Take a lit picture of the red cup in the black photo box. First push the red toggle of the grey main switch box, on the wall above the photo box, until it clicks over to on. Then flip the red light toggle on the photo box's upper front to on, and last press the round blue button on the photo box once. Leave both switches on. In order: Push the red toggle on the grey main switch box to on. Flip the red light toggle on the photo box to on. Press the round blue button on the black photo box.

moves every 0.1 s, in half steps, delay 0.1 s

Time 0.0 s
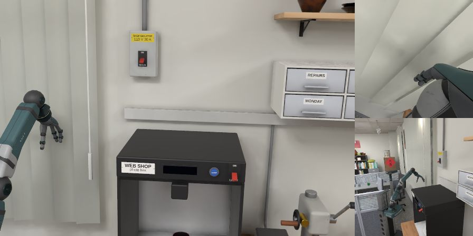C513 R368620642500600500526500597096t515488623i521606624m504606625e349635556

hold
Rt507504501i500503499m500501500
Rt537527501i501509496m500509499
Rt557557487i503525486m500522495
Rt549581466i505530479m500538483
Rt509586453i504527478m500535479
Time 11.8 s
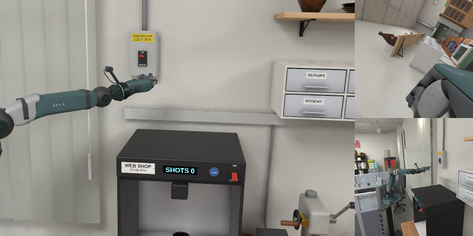C513 R475546629527474593596507474000t521544581i517548624m506544574e363573538

R548552419496516509500
R548552419496516511500
R548552419498516511500
R549552420498516511500
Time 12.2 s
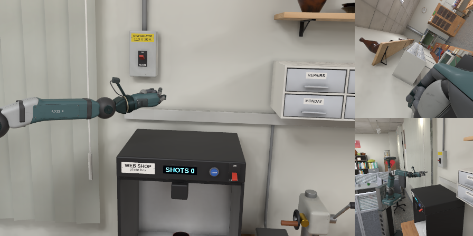C513 R486557611539479590592513463000t521544581i517548624m506544574e362572533

R549554420498516511500
R548554419498516511500
R548552419498516511500
R548552419498516511500
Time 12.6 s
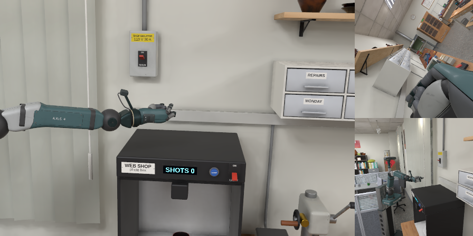C513 R497569594551483585586519452000t521544581i517548624m506544574e364572530

R548554419498516511500
R548552419500516510500
R548552419500516510500
R548552419500516510500
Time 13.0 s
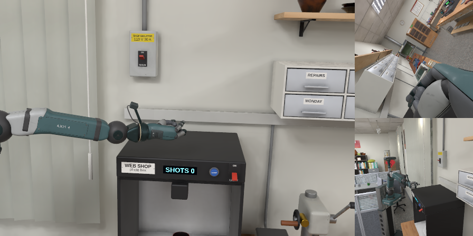C513 R508581577561488578578525443000t521544581i517548624m506544574e368573528

R549556420500514510500
R550560424500514510500
R552566432503512512500
R551572438503512512500
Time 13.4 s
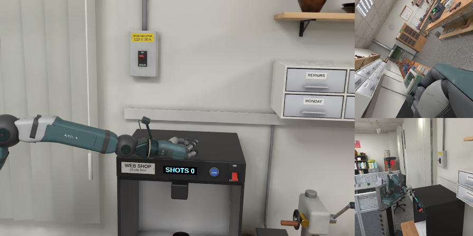C513 R519594560569493572570531436000t521544581i517548624m506544574e375576526

R551578449502510510500
R550584459500508510500
R547588472501506512500
R544588485502504510500
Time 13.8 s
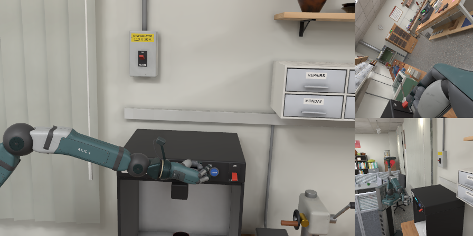C513 R530612550574498567563538432000t521544581i517548624m506544574e386582525

R534572494501502506500
R522552499501500506500
R510526500
hold
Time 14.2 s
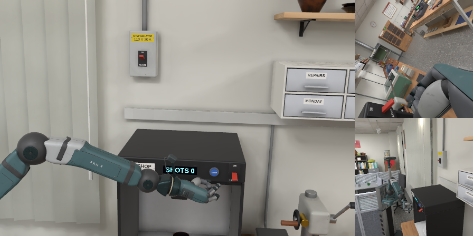C513 R537626550575501566560542432000t521544581i517548624m506544574e395589526

R500500500500500500500
hold
R504500501
R522504505
R542508511
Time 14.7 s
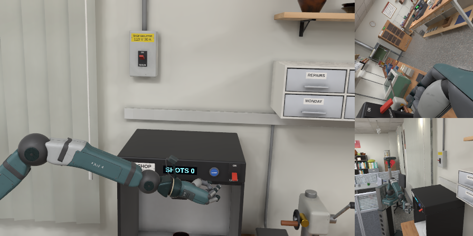C513 R538627550575501566560542432000t521544581i517548624m506544574e396590526

R558512519500498500500
R562512526
R545508534500496500500
R523500538500496500500
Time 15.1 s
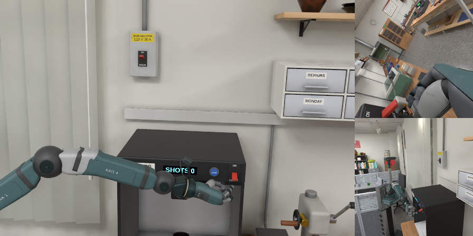C513 R550629555574501567560542433000t521544581i517548624m506544574e405600528

R509488529500496498500
R501480514
R500474502
R499472496
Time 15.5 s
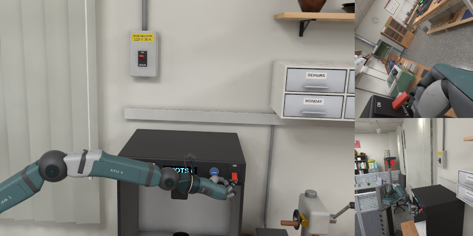C513 R552627560572501569562542434000t521544581i517548625m506544574e408604530

R499468496
R499468496
R500480498500500500500
hold
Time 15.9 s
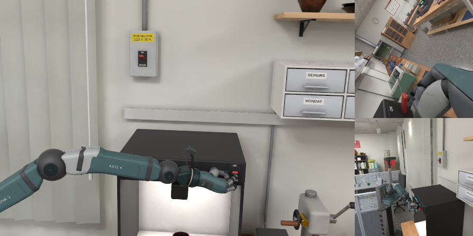C513 R551620559573501569562542434000t521544581i517548625m506544574e407603530

hold
Ri500499500
Ri500499500
hold
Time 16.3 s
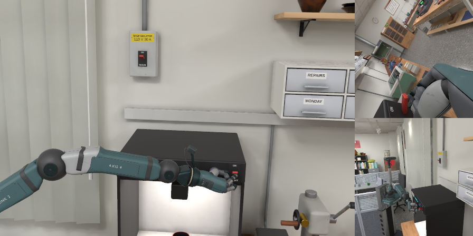C513 R551621559573501569562542434000t521544581i517548625m506544574e407603530

R500500498
R490500486500502500500
R477498471500504500500
R459498475
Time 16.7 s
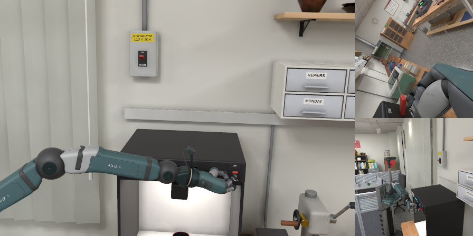C513 R550621557573501568561542433000t521544581i517548624m506544574e407602529

R444502491
R438504507500498500500
R441504518500496500500
R459504528500494500500
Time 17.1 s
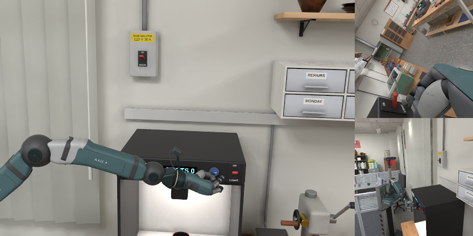C513 R538621555573500568562542433000t521544581i517548624m506544574e397591528

R482502537500494502500
R497502538500494502500
R501500531
R502500524500496500500
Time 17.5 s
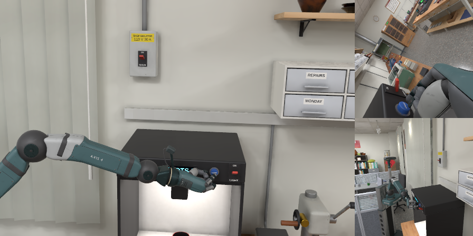C513 R534622563571501571564542436000t521544581i517548624m506544574e394588529

R502500518
R501500512
hold
hold
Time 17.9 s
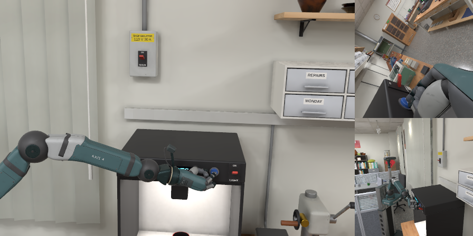C513 R534621565570501572565542437000t521544581i517548625m506544574e394589530

hold
hold
R498500484500502500500
R493500461500506500500
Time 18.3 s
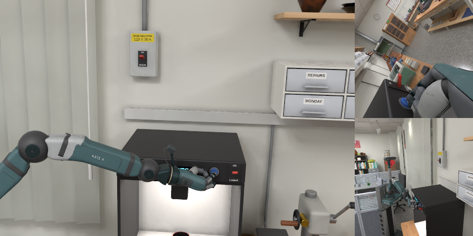C513 R534621565570501572565542436000t521544581i517548625m506544574e394589530

R478500442500508500500
R461500431500508500500
R441500436500508500500
R425500446500506500500
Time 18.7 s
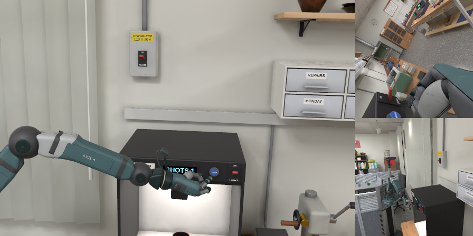C513 R528622552574501567561542433000t521544581i517548624m506544574e389585527

R417498452500506500500
R415498453498506500500
R415500454498506500500
R416500456500506500500
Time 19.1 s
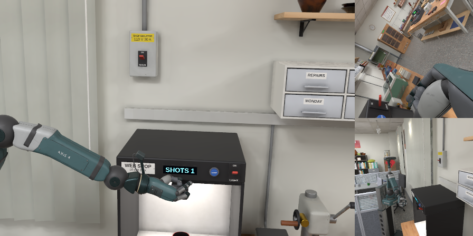C513 R510621541577501564558542430000t521544581i517548624m506544574e374576523

R418500458500506500500
R423500461500506502500
R439500467500506502500
R458500477500504500500
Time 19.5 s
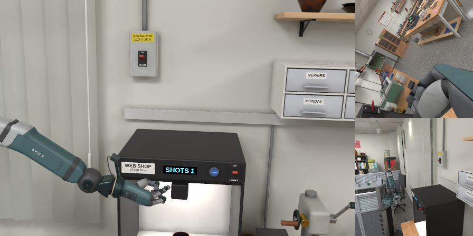C513 R493621532580501560554542427000t521544581i517548624m506544574e359570520

R479500489
hold
hold
hold
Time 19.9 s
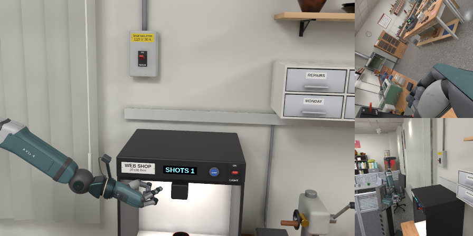C513 R489621530581501559553542426000t521544581i517548624m506544574e353569520

hold
hold
hold
hold
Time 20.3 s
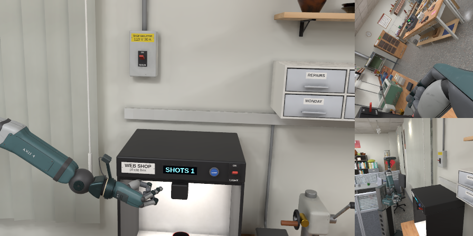C513 R489621530581501559553542426000t521544581i517548624m506544574e353569520

hold
hold
hold
hold
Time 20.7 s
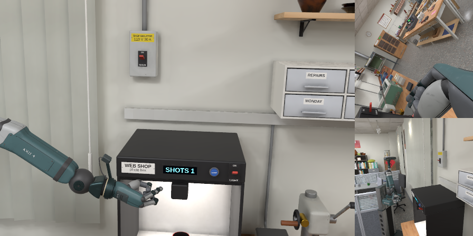C513 R489621530581501559553542426000t521544581i517548624m506544574e353569520

hold
hold
hold
hold
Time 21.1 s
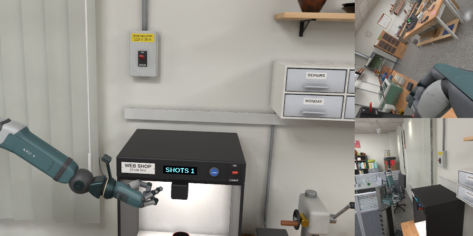C513 R489621530581501559553542426000t521544581i517548624m506544574e353569520

hold
hold
hold
hold
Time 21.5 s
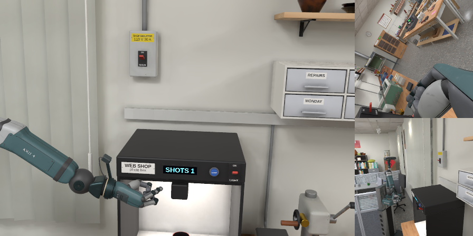C513 R489621530581501559553542426000t521544581i517548624m506544574e353569520

done
